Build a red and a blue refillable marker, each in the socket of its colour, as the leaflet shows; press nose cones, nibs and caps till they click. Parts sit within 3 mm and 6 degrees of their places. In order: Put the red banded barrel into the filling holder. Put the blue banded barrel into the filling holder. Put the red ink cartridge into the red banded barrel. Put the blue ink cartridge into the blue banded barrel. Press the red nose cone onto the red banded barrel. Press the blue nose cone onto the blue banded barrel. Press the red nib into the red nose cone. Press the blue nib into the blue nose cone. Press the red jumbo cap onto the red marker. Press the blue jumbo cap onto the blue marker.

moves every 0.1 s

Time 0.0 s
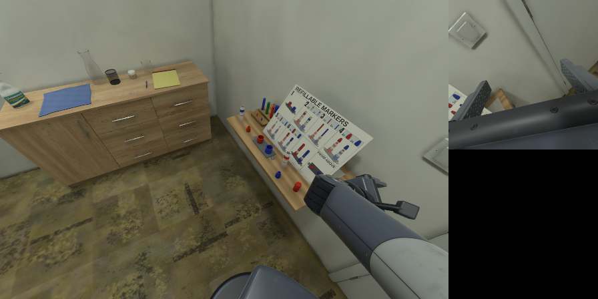C549 R601609296589546508496526403110e548527227

hold
B501502500
B504508500
R500500500 B507516500
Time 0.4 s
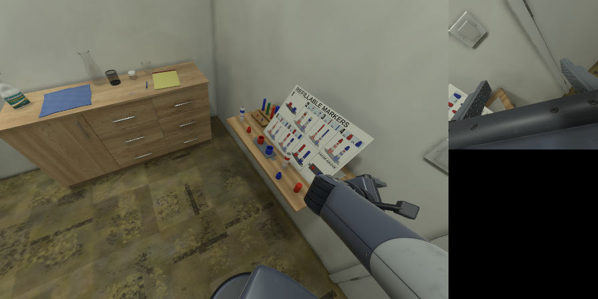C549 R601609296588546508496526404110e548527228

B511524500
B515531500
B518538500
B521545500
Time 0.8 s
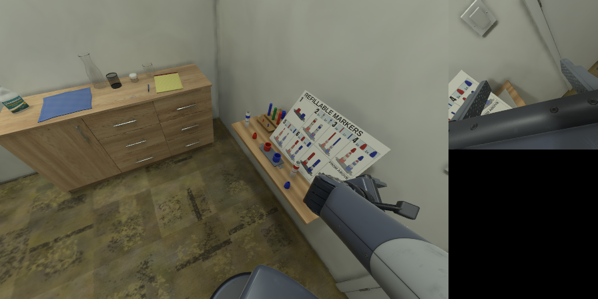C549 R601609296588546508496526403110e549527225

B523550500
B525554501
B527558501
B528561500
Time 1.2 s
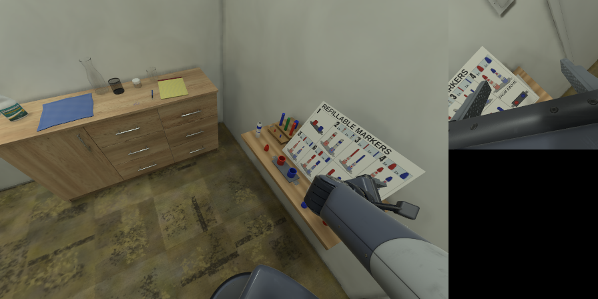C549 R601609296589546508496526403110e550527224

B529563500
B530564500
B530563500
B528561500
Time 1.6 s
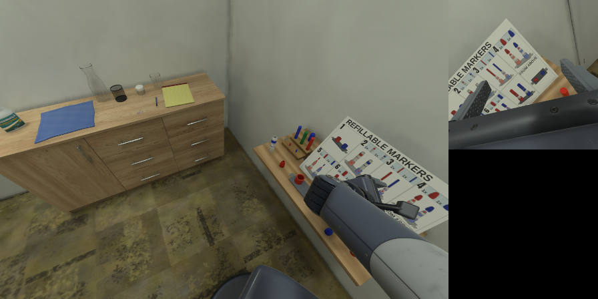C549 R601609296589546508496526403110e548527227

B528560500
B526557501
B524553501
B522547500
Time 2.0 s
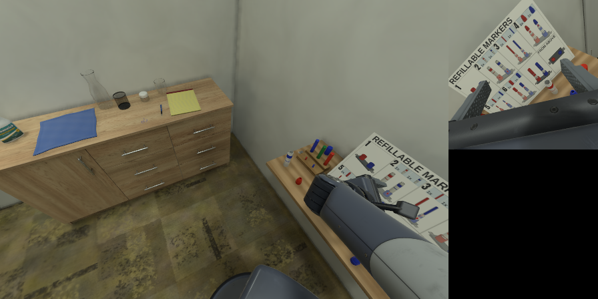C549 R601609296589546508496526403110e550527224

B519541500
B516533500
B513527500
B509520500
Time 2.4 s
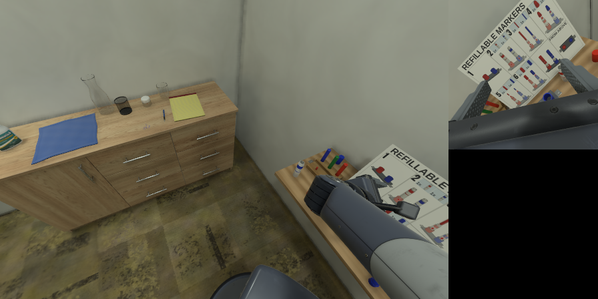C549 R602609296589546508496526403110e548527227

B505511500
hold
hold
hold
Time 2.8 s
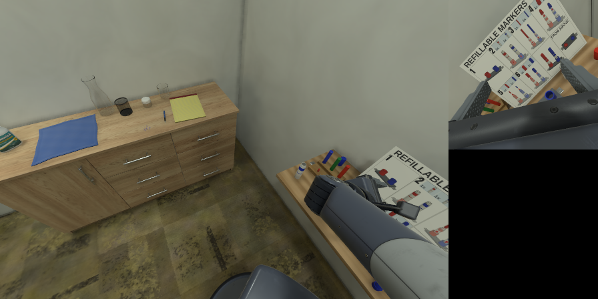C549 R601609296589546508496526403110e548527227

hold
hold
hold
R502502498498500502500
R504504497495500504500
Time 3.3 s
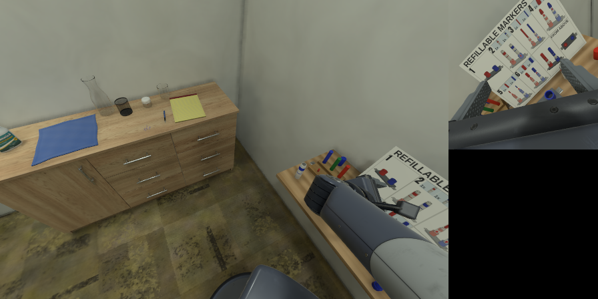C549 R602610296588547508495524403110e548527227

R506507495491501506500
R509511494488501509500
R511513493487500512500
R511514491487499513500
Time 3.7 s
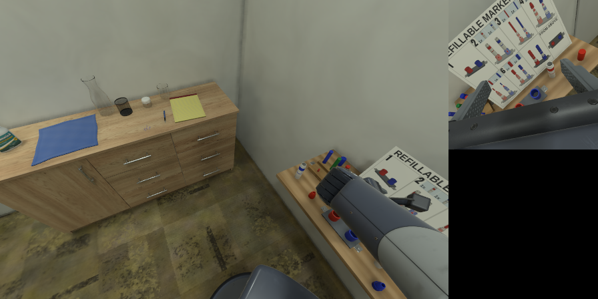C549 R605614293581558498493507401110e548527229

R512515491488498513500
R513516491489498514500
R514517491490498515500
R515518491491496516500
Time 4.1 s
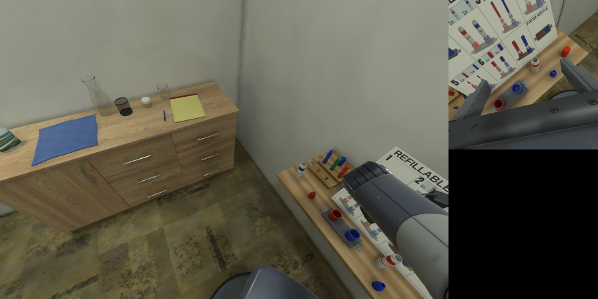C549 R611621290567573489496489401110e548527233

R516519491493495516500
R517520490495494516460
R518521490498493516460
R520522490500492516460
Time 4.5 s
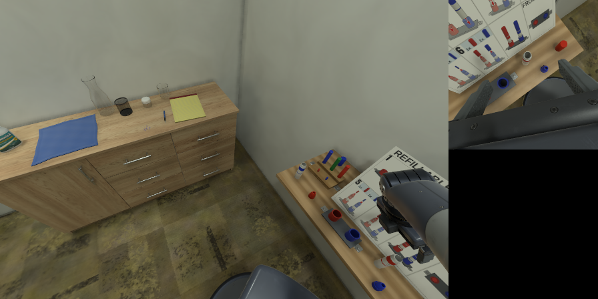C549 R618630285548587488508482402100e552527238

R522524489502491515460
R523525489505490513460
R524523491508489509500
R523521492510490505500
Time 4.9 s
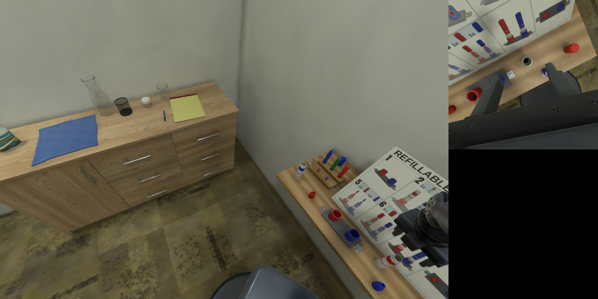C549 R628641281531595500525492404064e561528242

R517514494508493501500
R509507496505495499500
R503502498
R501501499
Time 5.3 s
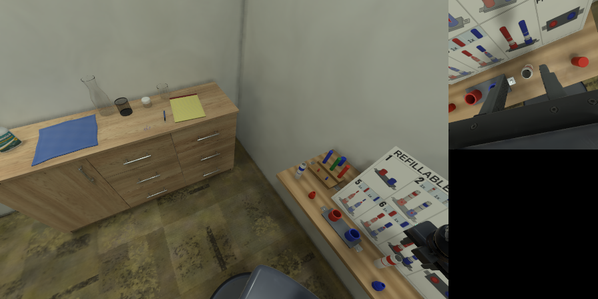C549 R633645279530595510533500406051e565529242

R500500500500500499500
hold
hold
R499506500
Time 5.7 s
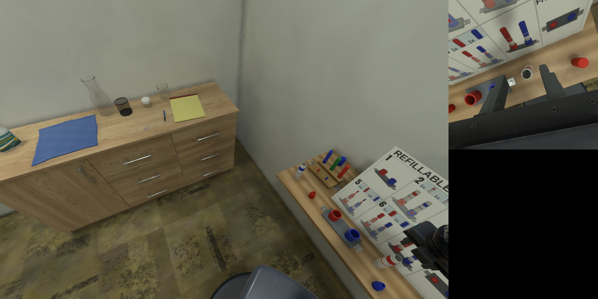C549 R633645279531595511533500406051e565529242

R499514500
R499523499
R499529499
R499528499
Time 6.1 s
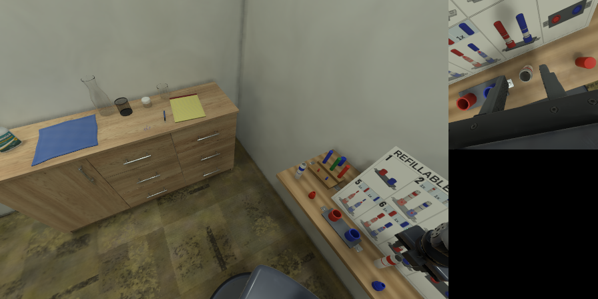C549 R633655279530595511533500406051e572531247

R499524500
R500521500
R500521500
R500516499
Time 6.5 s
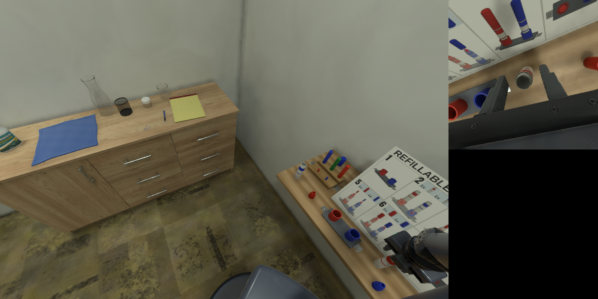C549 R633665279530595511533500406051e580535252

R499510499
R499505499
hold
hold
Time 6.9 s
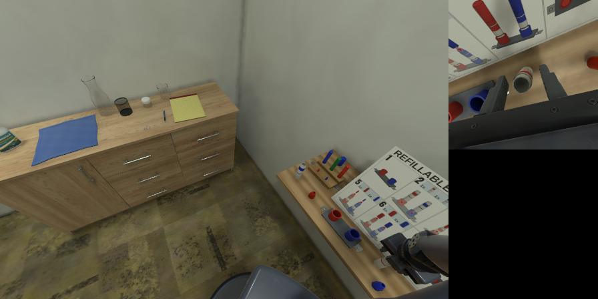C549 R632668279530595511533500406051e583536253

R500499500500500500460
R500499500500500500460
R500500500500500500460
R500500499500500500462
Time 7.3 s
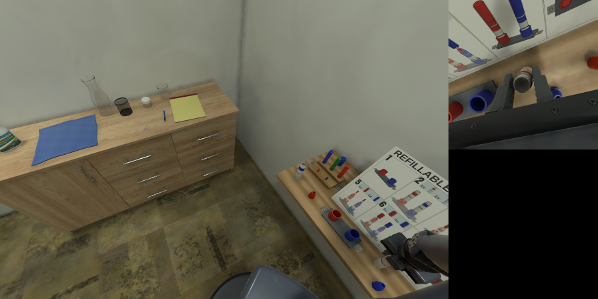C549 R632668279530595511533500406025e582536253

hold
hold
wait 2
R500495500
R499489502500499500500
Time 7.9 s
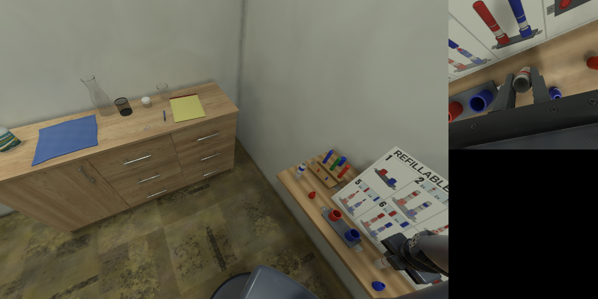C549 R632667279530595511533500406024e582536253

R493479508500496500500
R487472515500493500500
R480471524500490500500
R476475530500487500500
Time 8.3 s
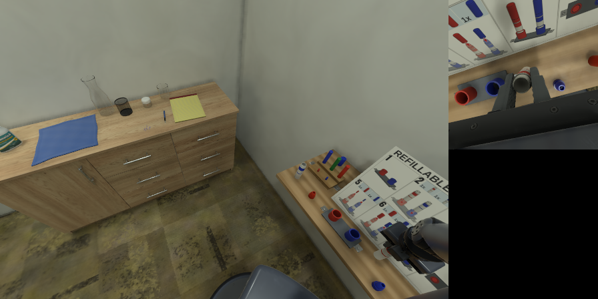C549 R627657286530595513542499409024e571531249

R473481535500486500500
R472487537500486501500
R471494539500485501500
R471500538501486501500
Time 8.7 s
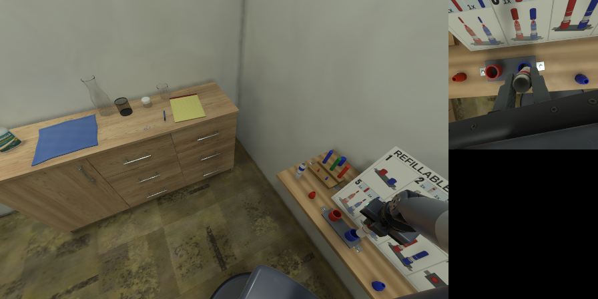C549 R615650302526595518560499420024e564530250

R474506534501489501500
R480509529501491500500
R487508520500494500500
R493505510
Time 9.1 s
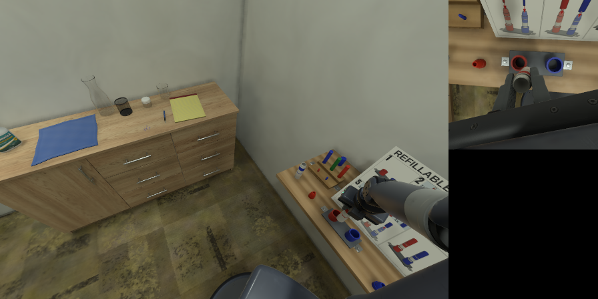C549 R606654314523595522571499429024e564532257

R498502504
R500500501
hold
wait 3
R500499498
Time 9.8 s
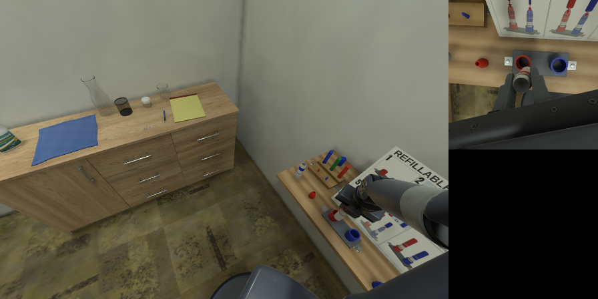C549 R606654315523595522571499429024e564532258

hold
hold
hold
R502500503
R505501507501500500500
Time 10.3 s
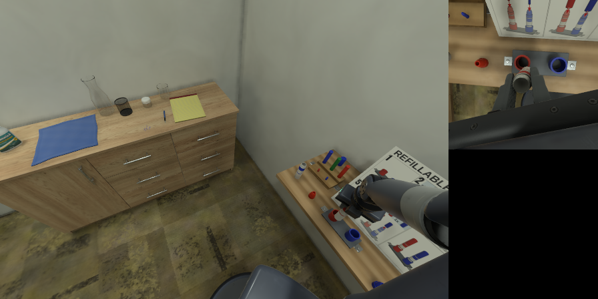C549 R606654315523595522571499429024e564532258

R506501509
R506502509
R504503506
R502504503
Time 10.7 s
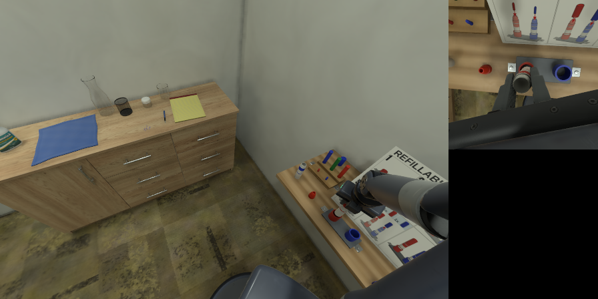C549 R608655319523595523571500429024e566533261

R501504501
R501505500
R500506499
R500507499
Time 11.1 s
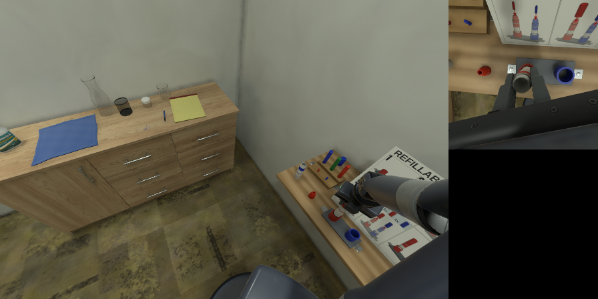C549 R609657320523595523571500429024e568534263

R500511499
R500514499
R500514499
R500513499
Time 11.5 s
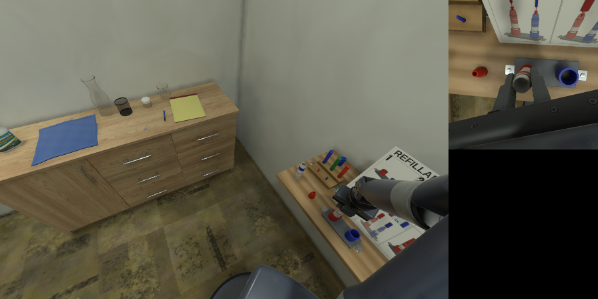C549 R609663320523595523571500429024e570537267

R500510499
R500506499
R500503499
hold
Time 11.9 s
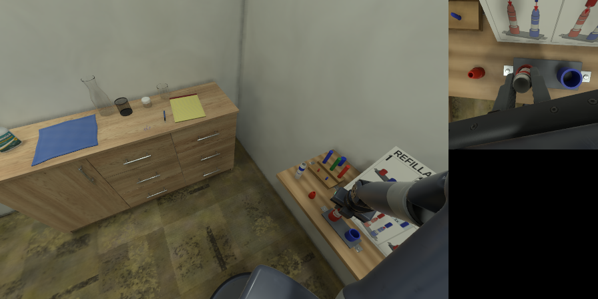C549 R609666320523595523571500429024e571538269

hold
R500501499500500501515
hold
R500501500
hold
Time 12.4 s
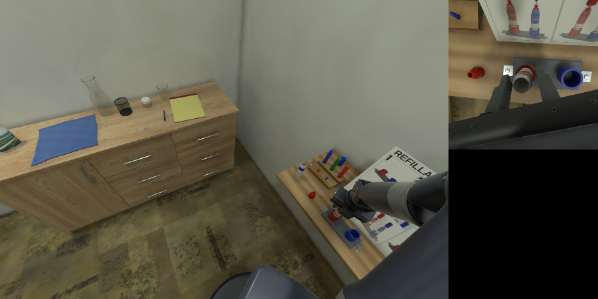C549 R608667320522595523571500429039e572538269

hold
hold
R500492499
R500484499
R500475499
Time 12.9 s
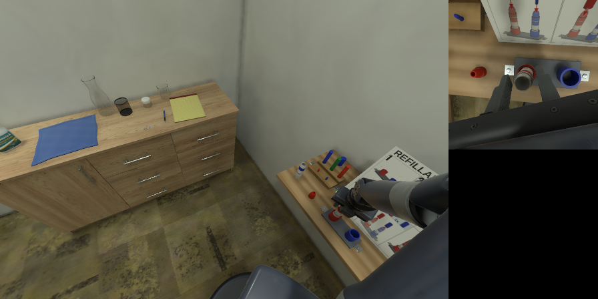C549 R608663320522595523571500429039e570537267

R499471501500499500511
R495475510500498500500
R490483522500496500500
R484491535500493499500
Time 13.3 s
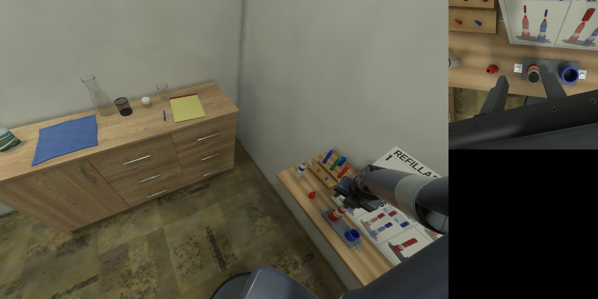C549 R607654323522595524572500431050e565534262

R480496545501491499500
R477499548501490500500
R477499548501489500500
R477499548501489500500
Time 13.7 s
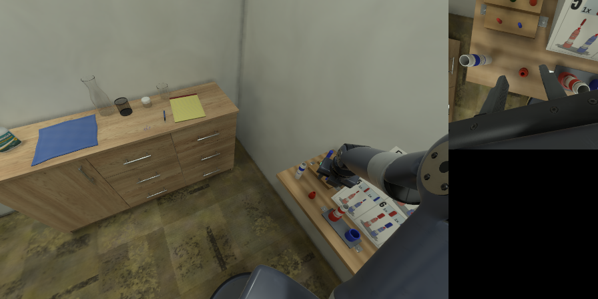C549 R597652345519594527582500443050e563537272

R478500547501489500500
R479502544501491500500
R481503539501493500500
R487502527501495500500
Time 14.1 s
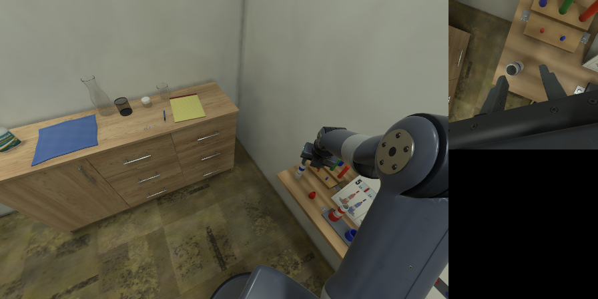C549 R588653364516594530589500455050e562544283

R493501514
R498500505
hold
hold
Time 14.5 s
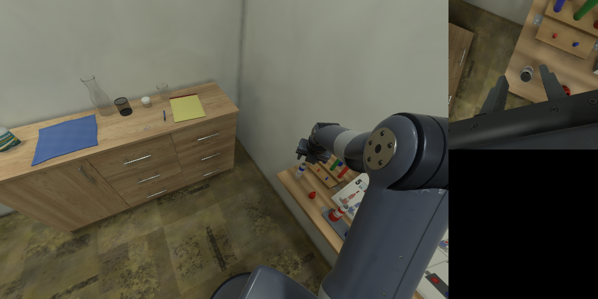C549 R586654368515594531590500457050e561545285

hold
hold
R500504499
R500510499
R501517499
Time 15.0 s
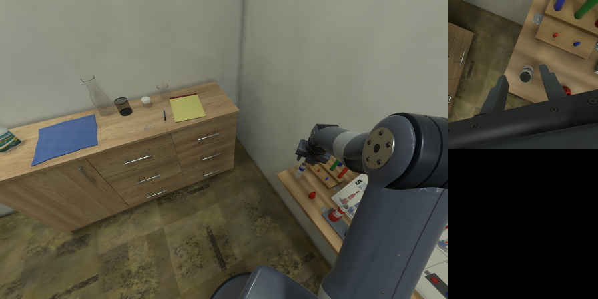C549 R586656368515594531590500457050e561546287

R501520499
R500521499
R500520499
R500515499
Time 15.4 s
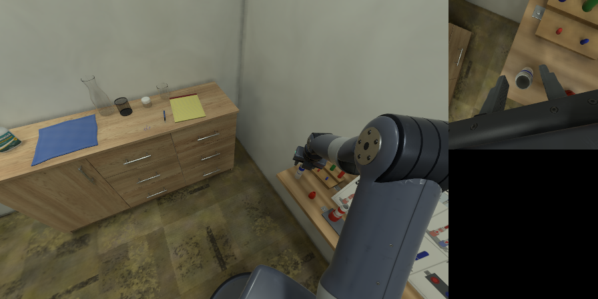C549 R586665368515594531590500457050e563550291

R500510499
R500505498
hold
hold
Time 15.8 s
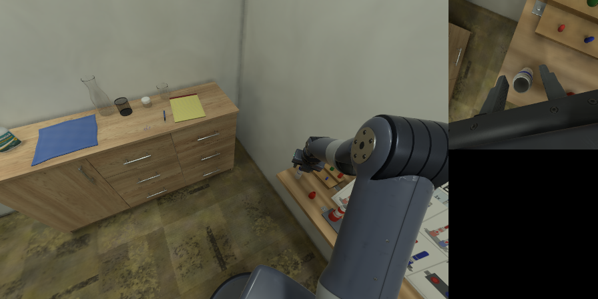C549 R586668368515594531590500457050e563552293

R500499499500500500460
R500499499500500500460
R500499499500499500460
R501499499500500500463
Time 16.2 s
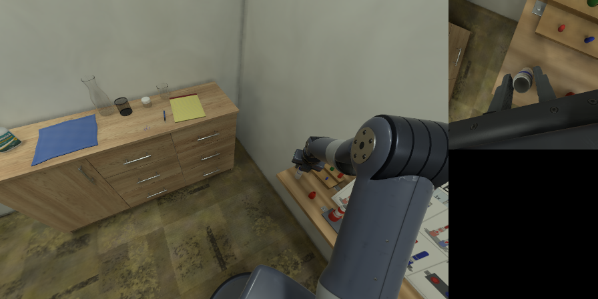C549 R586668368515594531590500457029e563552293

hold
R500499499
hold
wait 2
R501493498
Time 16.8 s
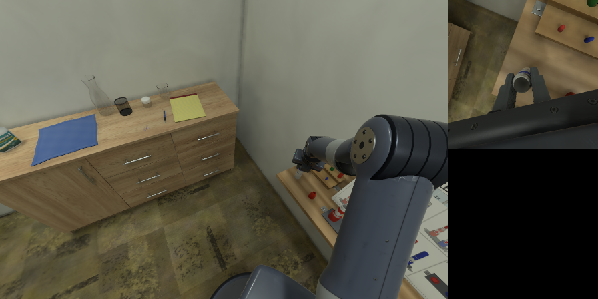C549 R586668368515594530590500457024e563552293

R501487495
R502481482500503500500
R504476469500506500500
R507475459500507500500
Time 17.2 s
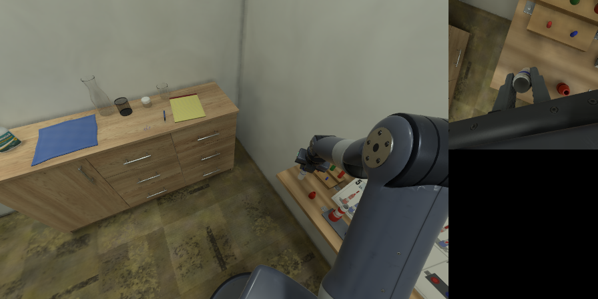C549 R587661361516594530588500453024e562545285

R508478452500509500500
R509483449500510500500
R510486447499511500500
R511490447499512500500
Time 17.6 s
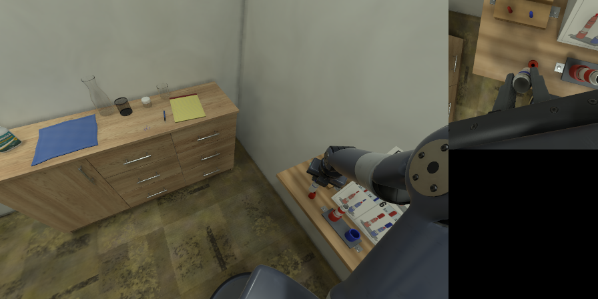C549 R591653340520594528581500441024e560535269

R513494447500512500500
R516498448500511500500
R519500449499511500500
R524503451499511500500
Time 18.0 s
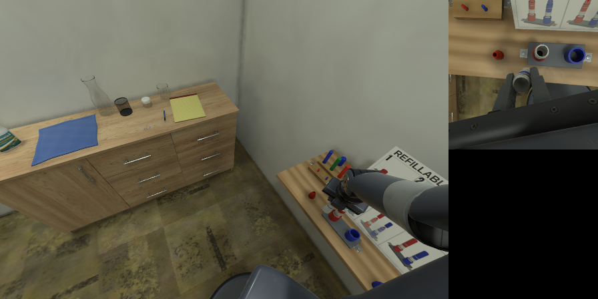C549 R597651318524594524569500428024e559530255

R528505454499510499500
R530506459499509499500
R530506467500507500500
R524504477500505500500
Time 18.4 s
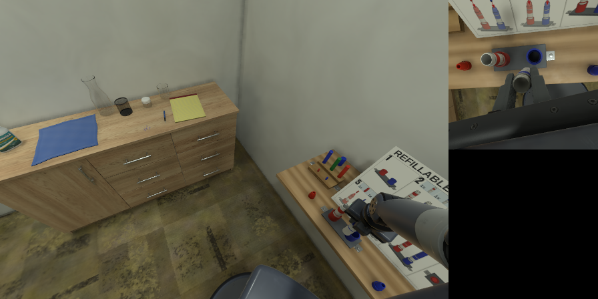C549 R610654300527594520559500419024e562530250

R515502488
R507501495
hold
hold
